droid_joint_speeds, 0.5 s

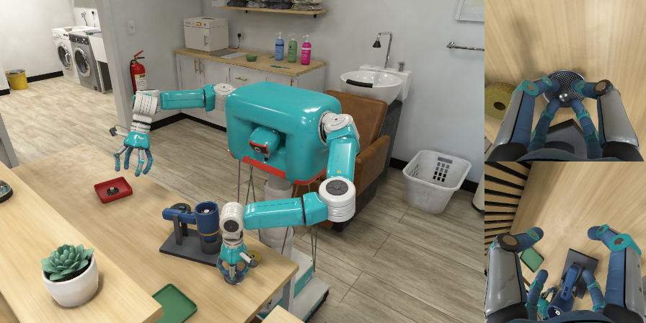R joints 83 51 -55 95 73 -88 -110, 576 -186 263, 45 7 -89, -88 21 -42, 77, tips 0 -45 123, 46 0 123, 0 46 123, -45 0 123. L joints 69 44 -73 83 -100 80 90, 515 207 17, 0 -1 -100, 79 61 -1, 25, tips 0 20 123, 19 0 123, 0 -19 123, -20 0 123. Torso joints 404. Base. Camera 1053 734 819, -65 -59 -48, -67 75 -1

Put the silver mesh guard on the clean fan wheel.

[0.00, 0.00, 0.00, 0.00, 0.00, 0.00, 0.00, 0.39, 0.000, 0.000, 0.000, 0.000, 0.000, 0.000, 0.000, 0.000, 0.000, 0.000, 0.000, 0.000, 0.00, 0.00, 0.00, 0.00, 0.00, 0.00, 0.00, 0.93, 0.000, -0.019, 0.000, -0.016, 0.000, 0.000, 0.000, 0.016, 0.000, 0.018, 0.000, 0.000, 0.000, 0.000, 0.000, 0.000]
